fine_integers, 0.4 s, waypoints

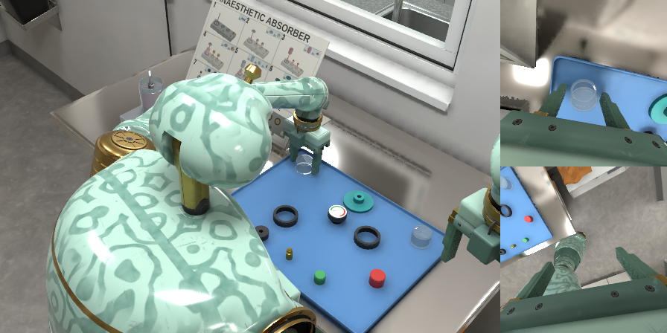R 331 -279 361, 0 0 -100, -5 -100 0, 110. L 560 338 25, 0 0 -100, 15 -99 0, 61. Base. Camera -208 -497 993, 44 61 -66, 81 -58 0
33107,-27938,36125,31385,-740,-3,11000,56017,33779,2477,31287,2397,45,6093,0,0,0

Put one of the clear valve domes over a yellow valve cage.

33099,-27935,36126,31384,-740,-3,11000,55916,33929,2907,31294,2404,40,3118,3,0,1
